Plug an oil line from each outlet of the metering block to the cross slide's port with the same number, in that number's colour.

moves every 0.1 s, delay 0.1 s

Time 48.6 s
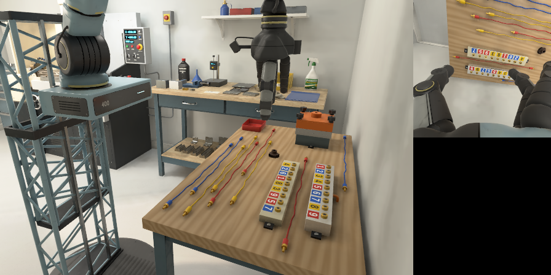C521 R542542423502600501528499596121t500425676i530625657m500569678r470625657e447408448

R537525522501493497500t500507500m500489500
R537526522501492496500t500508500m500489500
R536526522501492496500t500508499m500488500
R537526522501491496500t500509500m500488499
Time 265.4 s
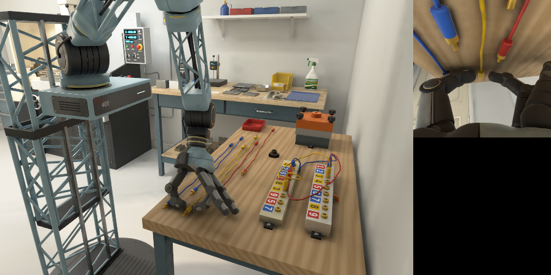C521 R489616414490585448589485458024t500476658i530625657m500523660r470622659e473451412

hold
Rt500498502
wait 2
R501503500t500497502
R501504500t500497503
hold
R501504500
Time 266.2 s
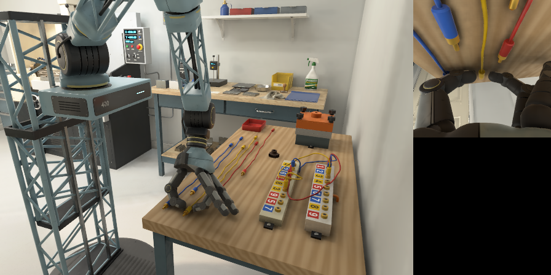C521 R488616414490585448590485458023t500477656i530625657m500523660r470622659e473451412

R501504500500501499500t500496504
hold
Rt500498503m500498500r500502498
Rt500503502m500495500
hold
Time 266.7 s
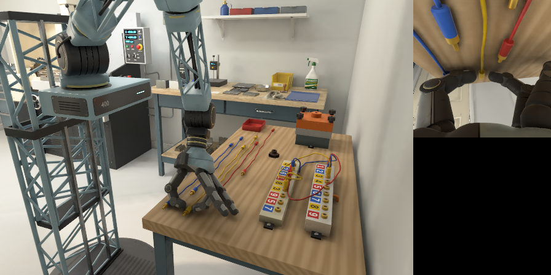C521 R488616414489585448589485457023t500477657i530625657m500523660r470622659e472451411

Rt500503501m500495500r500503497
Rt500502501m500495500
Rm500495500
Rt500502502m500495500
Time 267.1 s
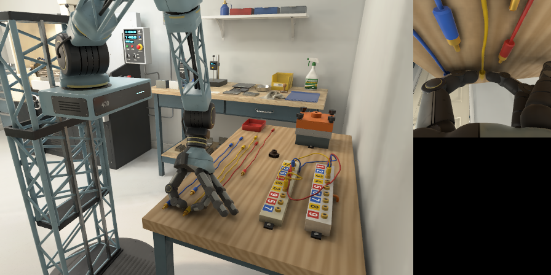C521 R488616414489585448589485457014t500480656i530625657m500517660r470621661e472451411

Rt500502502m500495500
Rt500502502m500501500
Rt500503502m500501500
Rt500501500i500499500m500495497
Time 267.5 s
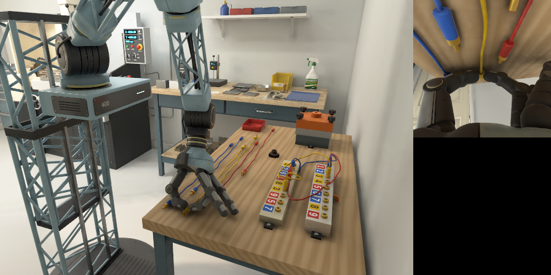C521 R488616414490585448589485457007t500482656i530625657m500513660r470620661e473451411

Rt500503499i500496504m500489495r500501499
Ri500493506m500489495r500499500
Rt500504499i500493506m500489495r500499501
Rt500505498i500494505m500488494r500499500
